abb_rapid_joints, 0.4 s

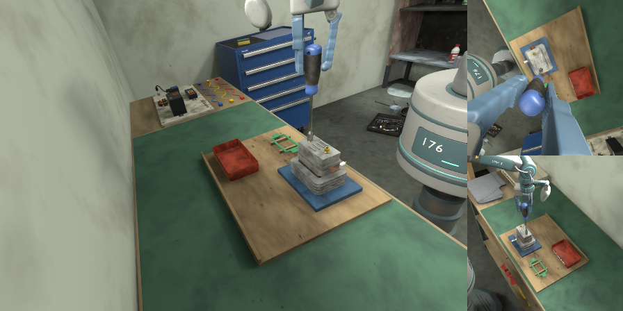R joints 18 17 101 -1 63 118, 510 -160 1159, -1 -1 -100, 70 -72 0, 33. Torso joints 243. Base. Camera 862 238 1317, -29 -77 -57, -87 46 -16
MoveAbsJ [18.1,16.5,100.9,-0.7,62.8,118.0], vmax, fine, tool0;
g_MoveTo 32.7;
Set_torso [243.4];
Set_base [0.0,0.0,0.0];

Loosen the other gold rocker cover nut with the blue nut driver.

MoveAbsJ [16.7,16.0,101.6,-0.4,62.5,64.0], vmax, fine, tool0;
g_MoveTo 17.2;
